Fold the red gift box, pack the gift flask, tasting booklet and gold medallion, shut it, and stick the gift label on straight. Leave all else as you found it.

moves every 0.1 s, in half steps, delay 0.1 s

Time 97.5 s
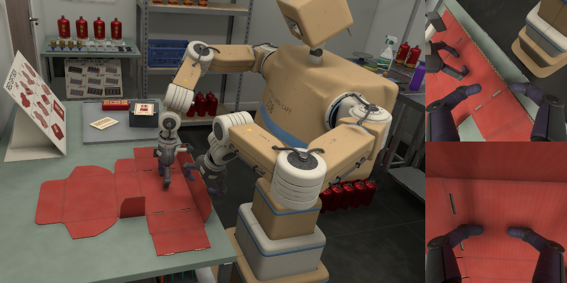C528 R477671494493600501529503404037t500472627i500526626e498578540 L511654461482587546588535469047t500531631i500468631e557590385

L485562464501508496500
L470532487495518503500t500501499
L467496499489528512500
L469480503484532515500
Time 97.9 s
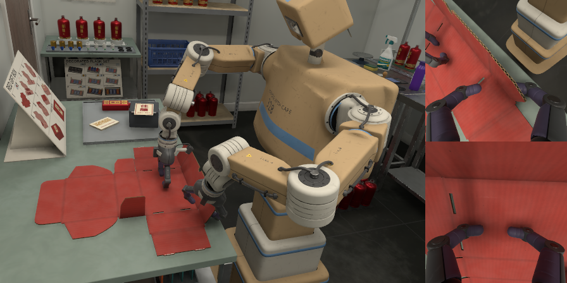C528 R477671494494600501529503404037t500472627i500526626e497578540 L508663454487588546585534460048t500533630i500468631e556592387

L470480506485534513500
L471482510487534513500
L476486515487534513500
L479488520485534513500
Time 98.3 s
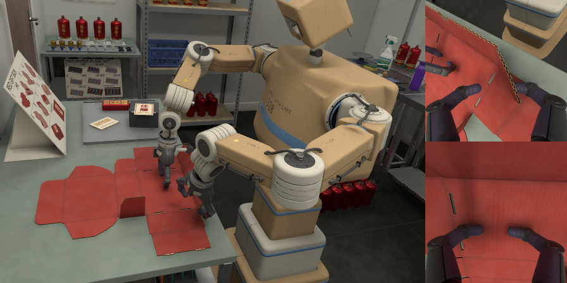C528 R477671494493600501529503404037t500472627i500526626e498578540 L502660455488591541568537437049t500533631i500468631e549587393

L479488522485534513500
L484492527487534511500t500499499
L489492530489534512500
L491492533491534512500e476480534
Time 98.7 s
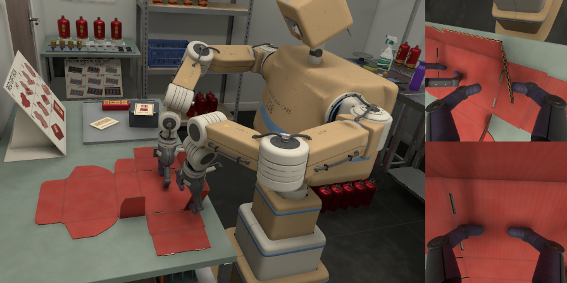C528 R477671494493600501529503404037t500472627i500526626e498578540 L498659460490593535546535419048t500533630i500468631e543583400

L492494537492532510500
L496500565487522503500
L507506590484508498500t500499500
L523514589488500497500
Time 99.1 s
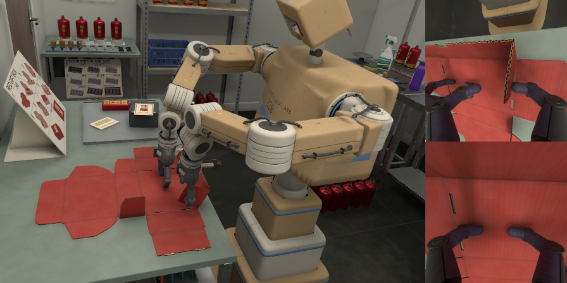C528 R477671494493600501529503404037t500472627i500525626e498578540 L496659470492595529527530409048t500533630i500468631e536580414

L533518571494500499500
L526512539498500500500
R505512505 Lt500499501
hold
